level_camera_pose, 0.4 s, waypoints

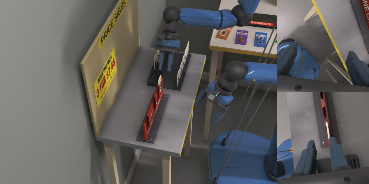R 58 1084 1250, -15 84 -52, -96 0 28, 27. L 212 1116 1022, -38 93 4, -55 -26 80, 94. Base. Camera 1246, -4 70 71, 100 5 0
R514771563485584448404500528027 L553779506462593504445474580094 B500500500

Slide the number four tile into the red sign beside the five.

R534780587484583446404500529027
